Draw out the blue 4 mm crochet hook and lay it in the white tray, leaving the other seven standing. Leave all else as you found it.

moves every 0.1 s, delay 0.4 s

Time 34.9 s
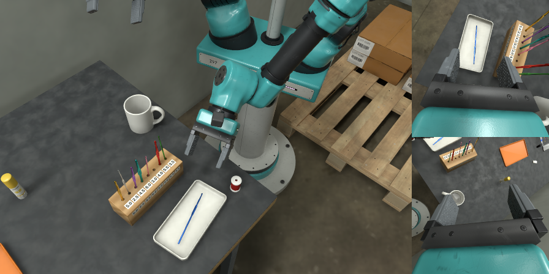C554 R451613415492566425424447461094 L501670357465562430410498544071

hold
hold
hold
hold
hold
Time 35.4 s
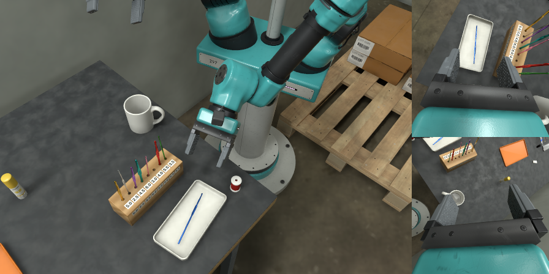C554 R451613415492566425424447461094 L501670357465562430410498544071

hold
hold
hold
hold
hold
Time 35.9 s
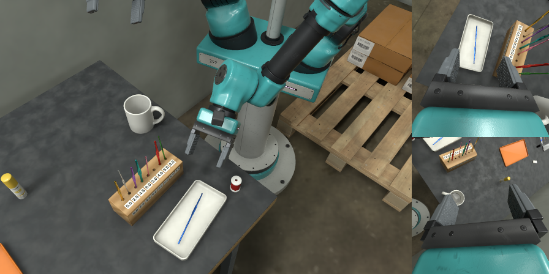C554 R451613415492566425424447461094 L501670357465562430410498544071

done
